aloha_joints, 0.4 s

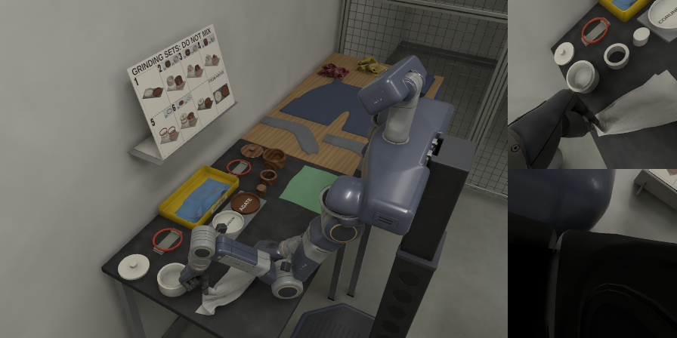R joints -53 23 -32 82 -39 -85 85, 333 205 30, 26 18 -95, 97 -1 26, 0, tips 14 29 124, 18 43 123, 6 45 63, -10 43 56, -22 42 51. L joints 24 29 9 98 3 -115 -31, 406 381 87, -41 0 -91, -91 0 41, 0, tips 4 -44 123, 17 -48 124, 6 -45 63, -10 -43 56, -22 -41 51. Torso joints 604. Base. Camera -92 982 1170, 38 -68 -63, -87 -49 1
[0.424, 0.502, 0.157, 1.702, 0.050, -2.006, -0.544, 0.00, 0.004, -0.044, 0.123, 0.017, -0.048, 0.124, 0.006, -0.045, 0.063, -0.010, -0.043, 0.056, -0.022, -0.041, 0.051, -0.924, 0.393, -0.557, 1.423, -0.681, -1.481, 1.484, 0.00, 0.014, 0.029, 0.124, 0.018, 0.043, 0.123, 0.006, 0.045, 0.063, -0.010, 0.043, 0.056, -0.022, 0.042, 0.051, 0.604, 0.000, 0.000, 0.000]

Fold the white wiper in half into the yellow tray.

[0.580, 0.478, 0.021, 1.810, 0.191, -2.012, -0.493, 0.00, 0.016, -0.060, 0.119, 0.020, -0.034, 0.119, 0.006, -0.045, 0.063, -0.010, -0.044, 0.055, -0.021, -0.041, 0.051, -0.923, 0.392, -0.557, 1.424, -0.682, -1.481, 1.484, 0.00, 0.019, 0.063, 0.110, 0.023, 0.016, 0.105, 0.006, 0.045, 0.063, -0.011, 0.042, 0.056, -0.022, 0.042, 0.051, 0.604, 0.000, 0.000, 0.000]
